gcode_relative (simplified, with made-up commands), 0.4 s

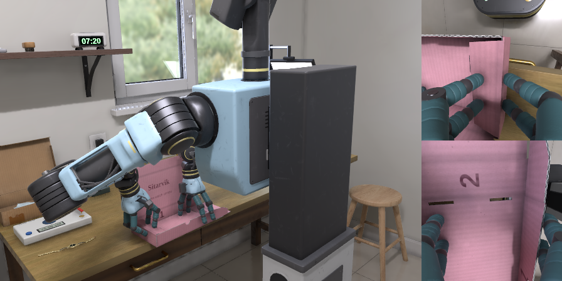R 395 -85 22, -12 0 -99, -99 0 12, 112, tips 18 -66 131, 19 66 131, -19 65 131, -19 -66 132. L 407 107 43, 0 -32 -95, -3 95 -32, 22, tips 19 21 131, 19 -17 130, -19 -18 130, -19 21 130. Base. Camera -535 673 584, 72 -65 -25, -67 -74 -3

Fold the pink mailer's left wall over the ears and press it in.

T1 G91 G1 X0.0 Y0.0 Z0.0 A0.0 B0.0 C0.0 S100.9
T1 M100 (ring) 0.0 0.0 -1.3
T2 G91 G1 X0.9 Y-0.7 Z-2.7 A8.0 B0.1 C-0.1 S4.4
T2 M100 (index) 0.0 -1.6 0.7
T2 M100 (middle) 0.0 -3.3 1.5
T2 M100 (ring) 0.0 0.5 0.3
